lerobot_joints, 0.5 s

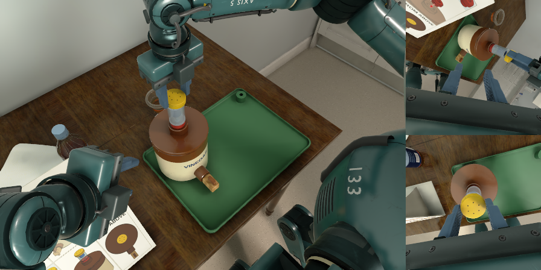R joints 114 -6 -94 63 -70 93 -112, 471 95 274, 7 0 -100, 0 -100 0, 44. L joints 124 91 -94 125 121 -77 -110, 359 272 303, 33 -55 -77, 38 -66 64, 40. Torso joints 299. Base. Camera 123 305 707, 44 -36 -82, -65 -76 -2
{"right_j1.pos": 113.9, "right_j2.pos": -5.9, "right_j3.pos": -94.3, "right_j4.pos": 62.7, "right_j5.pos": -69.6, "right_j6.pos": 93.2, "right_j7.pos": -111.7, "right_grip.pos": 40, "left_j1.pos": 123.7, "left_j2.pos": 90.5, "left_j3.pos": -93.7, "left_j4.pos": 124.9, "left_j5.pos": 121.3, "left_j6.pos": -76.7, "left_j7.pos": -110.0, "left_grip.pos": 37, "t1.pos": 299.1, "forward.pos": 0.0, "left.pos": 0.0, "turn_left.pos": 0.0}

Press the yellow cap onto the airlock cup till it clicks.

{"right_j1.pos": 113.8, "right_j2.pos": -4.8, "right_j3.pos": -95.4, "right_j4.pos": 66.6, "right_j5.pos": -72.0, "right_j6.pos": 90.2, "right_j7.pos": -109.4, "right_grip.pos": 31, "left_j1.pos": 123.7, "left_j2.pos": 90.5, "left_j3.pos": -93.7, "left_j4.pos": 124.9, "left_j5.pos": 121.3, "left_j6.pos": -76.7, "left_j7.pos": -110.0, "left_grip.pos": 37, "t1.pos": 299.2, "forward.pos": 0.0, "left.pos": 0.0, "turn_left.pos": 0.0}
